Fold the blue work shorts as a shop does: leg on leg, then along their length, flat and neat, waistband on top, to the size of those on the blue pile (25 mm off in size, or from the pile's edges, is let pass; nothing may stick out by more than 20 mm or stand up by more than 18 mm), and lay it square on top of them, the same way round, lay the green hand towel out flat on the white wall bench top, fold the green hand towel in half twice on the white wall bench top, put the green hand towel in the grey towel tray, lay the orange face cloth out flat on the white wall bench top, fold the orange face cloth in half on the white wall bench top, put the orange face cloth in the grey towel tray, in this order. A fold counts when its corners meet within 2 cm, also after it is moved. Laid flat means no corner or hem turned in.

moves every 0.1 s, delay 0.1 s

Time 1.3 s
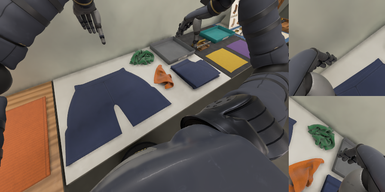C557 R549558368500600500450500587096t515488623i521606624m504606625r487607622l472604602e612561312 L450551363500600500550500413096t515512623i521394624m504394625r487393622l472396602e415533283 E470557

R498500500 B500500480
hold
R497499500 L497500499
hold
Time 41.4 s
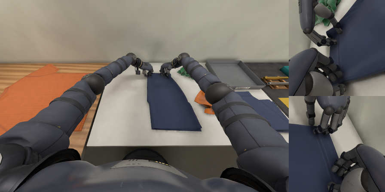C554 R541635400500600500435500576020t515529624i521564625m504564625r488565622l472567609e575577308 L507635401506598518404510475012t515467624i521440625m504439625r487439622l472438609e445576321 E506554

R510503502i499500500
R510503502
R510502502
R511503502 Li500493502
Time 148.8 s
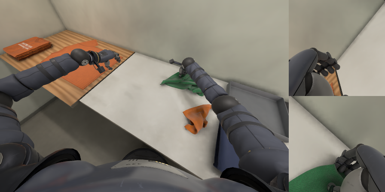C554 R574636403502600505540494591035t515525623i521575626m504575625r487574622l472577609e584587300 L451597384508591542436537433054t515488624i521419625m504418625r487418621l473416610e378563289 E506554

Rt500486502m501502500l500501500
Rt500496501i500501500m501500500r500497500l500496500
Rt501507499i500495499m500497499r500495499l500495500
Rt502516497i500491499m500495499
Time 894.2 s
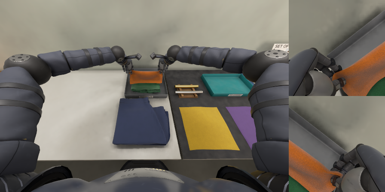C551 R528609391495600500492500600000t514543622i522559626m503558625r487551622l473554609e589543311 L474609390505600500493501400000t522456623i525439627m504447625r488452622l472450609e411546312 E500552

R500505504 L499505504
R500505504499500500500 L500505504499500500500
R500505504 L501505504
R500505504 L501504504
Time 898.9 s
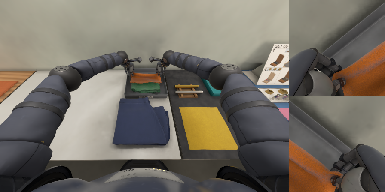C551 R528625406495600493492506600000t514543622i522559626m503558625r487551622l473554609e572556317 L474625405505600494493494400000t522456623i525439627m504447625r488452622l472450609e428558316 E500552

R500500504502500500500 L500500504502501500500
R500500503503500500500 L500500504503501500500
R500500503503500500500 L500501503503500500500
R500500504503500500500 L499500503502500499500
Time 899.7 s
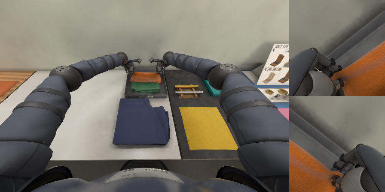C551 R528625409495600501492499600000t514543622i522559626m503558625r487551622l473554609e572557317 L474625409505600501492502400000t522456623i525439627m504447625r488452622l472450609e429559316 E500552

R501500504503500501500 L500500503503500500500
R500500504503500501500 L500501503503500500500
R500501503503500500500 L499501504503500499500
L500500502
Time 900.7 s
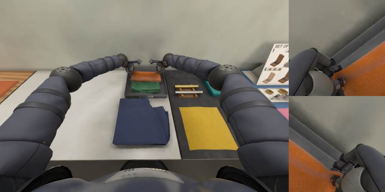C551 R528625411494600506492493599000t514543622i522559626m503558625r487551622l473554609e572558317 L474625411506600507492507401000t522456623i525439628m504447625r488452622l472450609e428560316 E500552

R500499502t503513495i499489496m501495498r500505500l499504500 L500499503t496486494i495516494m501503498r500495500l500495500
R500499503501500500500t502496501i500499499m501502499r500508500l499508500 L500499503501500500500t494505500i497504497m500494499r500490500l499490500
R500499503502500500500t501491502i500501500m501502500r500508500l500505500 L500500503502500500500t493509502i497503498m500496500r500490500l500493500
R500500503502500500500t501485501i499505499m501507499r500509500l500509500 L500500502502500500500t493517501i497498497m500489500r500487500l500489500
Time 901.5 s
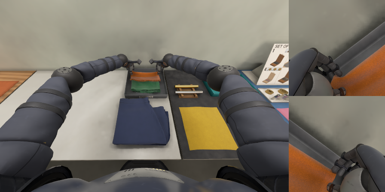C551 R528625414494599511492488599026t515525624i521566625m504566625r487566622l472567609e571558317 L474625413506599512492512401029t513476624i520433624m504432625r487434622l472434609e429560316 E500552

R499499502502500500500 L500499501502500500500t502501500i499492499m500491500
R499499502503500500500t500495500i500506500m500506500r500507500l500507500 L500499501502500500500t501504500i499491500m500489500r500493500l500492500
R500499501r500504500 L500499502503500500500t501505500i500492500m501491500r500494500l500494500
R500499501502500500500t500495500i500505500m500505500r500504500l500505500 Lr500495500
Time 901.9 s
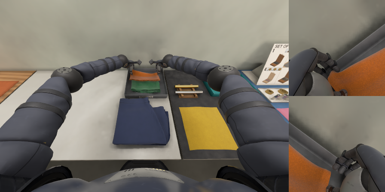C551 R527624415494599515492485599036t515521624i521572625m504572625r487573622l472575609e571558317 L475624414506599515492515401042t515479624i519423624m504420625r487427622l472424609e429560316 E500552

R500499501502500500500 L500499500502500500500i501497500m500498500
R500499500r500502500 Li501502501m499505501
R500499500501500500500 Li501504501m499507501
Li501504501
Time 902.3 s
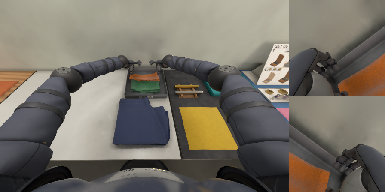C551 R528624415494598517492483598042t515518624i521575625m504575625r487576622l472578609e572558317 L475624414506598517492517402044t515481624i520422625m504422625r487424622l472423609e428560316 E500552

hold
hold
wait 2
R500488498t500499500i500502500m500502500r500501500l500501500 L500488499t500502500i500499500m500499500r500499500l500498500
R500477497t500497500i500504500m500504500r500504500l500504500e508482499 L500477498t500504500i500497500m500496500r500496500l500496500
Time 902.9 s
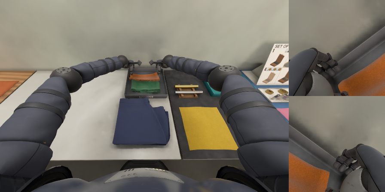C551 R528624415494598517492483598042t515518624i521575625m504575625r487576622l472578609e573557316 L475624414506598516492517402042t515481624i521424625m504425625r487424622l472423609e427559316 E500552

R501472495 L499471495
R502474493t500496500i500504500m500504500r500504500l501504500 L499474492t500504500i500496500m500496500r500496500l500496500e487480497
R504475490t500496500i500503500m500503500r500503500l501503500 L497475490t500504500i500496500m500497500r500497500l500497500
R506477487t500496500i500503500m500503500r500503500l500503500 L495478487t500504500i500496500m500497500r500497500l500497500
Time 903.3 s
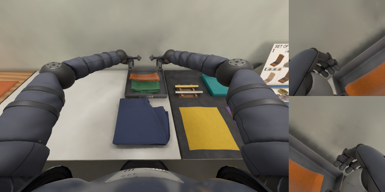C551 R528612413494598517492482598050t515515624i521580625m504580625r487580622l472583609e578549316 L474612412506598517492517402050t515486624i521421625m504420625r487420622l472418609e422551316 E500552

R507479484t500496500i500504500m500503500r500504500l500503500 L494479484t500504500i500496500m500496500r500496500l500496500
R507481482t500496500m500503500l500503500 L493480482t500503500
R508483481501500500500t500495500i500505500m500505500r500505500 L491482481501500499500t500504500i500496500m500496500r500495500l501498500
R508485480502500500500t500497500i500503500m500503500r500503500l500502500 L489485480503500499500r500497500l500497500
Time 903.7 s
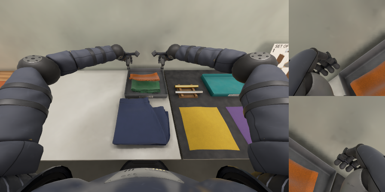C551 R531604406494598518492482598059t515510624i521584625m504583625r487584622l472587609e588543312 L471603405506598517492518402058t515490624i521416625m504416625r487416622l472413609e412546312 E500552

R509487480503500501500t500496500i500504500m500505500r500504500e523488488 L487488480503500500500t500505500i500496500m500496500r500496500l500496499
R510489479503500501500m500503500l500503499 L486489479503500500500t500503500
R511489479503500500500t500496500i500504500m500504500r500504500l500504499 L486490479502500500500t500504500i500496500m500496500r500496500l500497499
R511490479502500500500 L486491479502500500500t500503500m500497500e477493485
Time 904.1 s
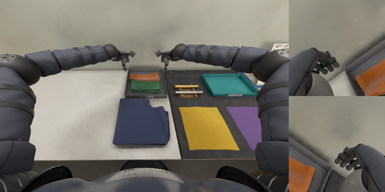C551 R535598397493597522493477597067t515506624i521588625m504588625r487588622l472589609e598539306 L466598396507597522493523403067t515494624i521412625m504412625r487412622l473412610e401544306 E500552

R511491479502500500500t500496500i500504500m500503500r500504500l500504499 L485491479502500500500t500504500i500496500m500496500r500496500l500494498e477494484
R511493478502500500500 L484492479502500500500e477496483
R511492479502500500500t500496500i500503500m500504500r500504500l500503499 L485492479503500499500t500504500i500497500m500496500r500497500l500497499e477498482
R511493479502500500500 L485492478t500504500i500497500r500497500l500497499e479497482
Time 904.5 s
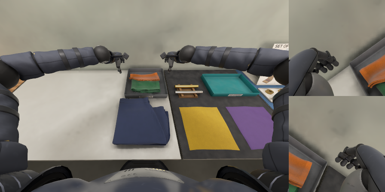C551 R540594388493596526493474596075t515502624i521592625m504591625r487592622l472593608e607537300 L459594388507596526493526404075t515498624i521408625m504408625r487408622l473406607e391541299 E500552

R511494478502499500500t500496500i500503500m500504500r500503500l500504498 L485493478502500500500i500497500m500497500r500497500
R512494478502500501500i500503500r500502500 L485494478502500500500t500503500i500496500m500497500r500496500l500497499
R512493478503500501500t500497500i500504500m500503500r500503500l500503499 L486494478502500500500t500502500m500497500
R511494477503500500500t501497500m500503500r500503500e518499481 L486494477503500500500t500503500i500497500m500496500r500497500l500497499
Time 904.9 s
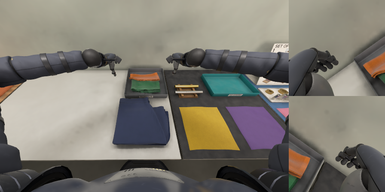C551 R545591379492595529493470595083t514498624i521595625m504596625r487596622l473594607e615538292 L453591378508595529493530405083t515502624i521404625m504404626r487404622l472403606e382541290 E500552

R512495476502500500500i500503500r500503500l499504498e516498481 L486495477503500500500
R512496476502500500500t500497500i500503500m500503500r500503500l500503499 L486495477502500500500t500503500i500498500m500497500r500497500l500498499
R512496477502500500500 L487496476502501500500
R513496477502500500500t500498500i500502500m500503500r500502500l500502499 L488496476502501500500t500502500i500498500m500498500r500497500l500497499
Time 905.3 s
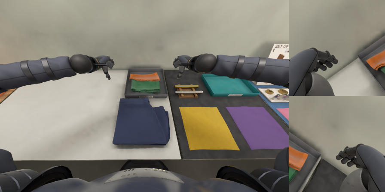C551 R550589369492594533493466594090t515494624i521600625m504599625r487599622l472599605e623539283 L447589368508594533493534406090t515506624i521401625m504401626r487401622l472402605e375543281 E500552

R513495477502500500500 L488496476502500500500
R512496476502500500500t500498500i500502500m500502500r500502500l500503499 L487496476502500500500t501502500i500498500m500498500r500498500l500498499
R513497476502500500500 L487497476502500500500
R513497476502500500500t500498500i500502500m500502500r500503500l500503498 L488497476502500499500t500502500i500498500m501498500r500498500l500498499
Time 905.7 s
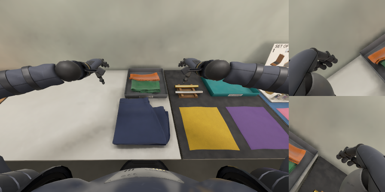C551 R556587359492593537493463593095t515492624i521602625m504601625r487601622l472600605e629541273 L441587358508593537493537408094t515508624i521399625m503399626r487398622l472399604e368545270 E500552

R513497476502500500500 L489497476502500499500
R513498476502499500500t500498500i500501500m500503500r501503500l500502499 L489498476502500500500t500502500i500498500m500497500r500498500
R513498476503499500500m500502500 L488498476502500500500m500498500
R512499478502500501500 L489498478502500500500
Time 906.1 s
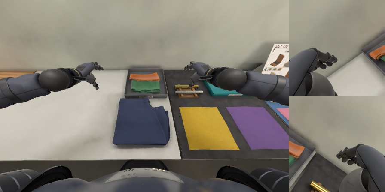C551 R561586349492591540492459591096t515490624i521604625m504604625r487605622l472603603e635545260 L436586348508591540493541409096t515509624i522397625m504396626r487396622l472398603e364548257 E500552

R508500486 L494499486t500501500
R503500496500500500500
L500501501500500500500
Ll500499500
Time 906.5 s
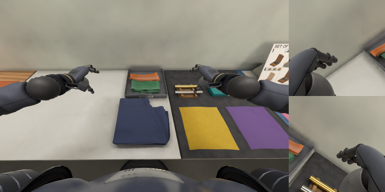C551 R564586344491590542493458590096t515489623i521604625m504604625r488605622l472603603e636547255 L434586343509591542493542410096t515511623i521398625m504396626r487396622l472398603e362548253 E500552

hold
hold
hold
R500500500
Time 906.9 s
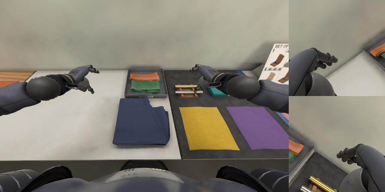C551 R564586344491591542493458590096t515489623i521604625m504604625r488605622l472603603e636547255 L434586343509590542493542410096t515511624i521398625m504396626r487396622l473398604e363549253 E500552

L499500501
R501499499 L499499500
hold
hold
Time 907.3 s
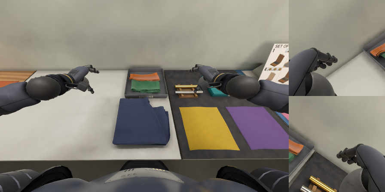C551 R564585344491591541493458590096t515489623i521604625m504604625r488605622l472603603e636547254 L434585343509591542493542410096t515511624i521398625m504396626r487396622l473399604e363548252 E500552

hold
hold
hold
R500500500
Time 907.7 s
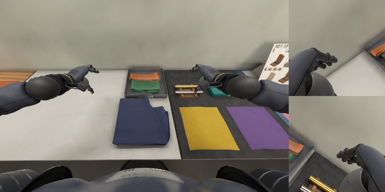C551 R564585344491591541493458590096t515489623i521604625m504604625r488605622l472603603e636547254 L434585343509591542493542410096t515511624i521398625m504396626r487396622l473399604e362548252 E500552

hold
hold
hold
hold
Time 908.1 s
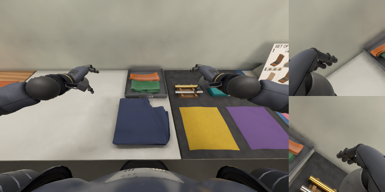C551 R564585344491591541493458590096t515489623i521604625m504604625r488605622l472603603e636547254 L434585343509591542493542410096t515511624i521398625m504396626r487396622l473399604e362548252 E500552

hold
hold
hold
hold
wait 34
done
